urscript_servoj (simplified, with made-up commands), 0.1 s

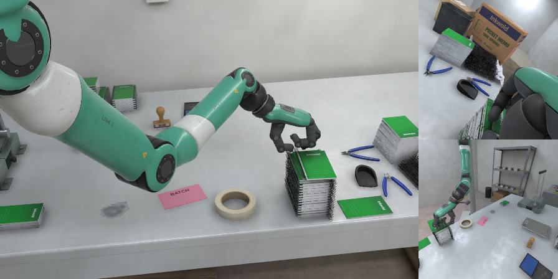R joints -7 32 66 -40 -75 63, 816 -40 137, 10 -12 -99, 59 -79 16, 6, tips 24 39 133, 26 77 135, 9 54 92. Camera -188 -584 857, 65 56 -52, 63 -77 -4
servoj([-0.1194, 0.5647, 1.1495, -0.7021, -1.3050, 1.1003])
rq_move(242)
set_thumb([0.024, 0.039, 0.133])
set_index([0.026, 0.077, 0.135])
set_middle([0.009, 0.054, 0.092])

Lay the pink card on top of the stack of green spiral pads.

servoj([-0.1209, 0.5648, 1.1825, -0.6971, -1.3310, 1.0797])
set_thumb([0.025, 0.039, 0.133])
set_middle([0.009, 0.054, 0.093])
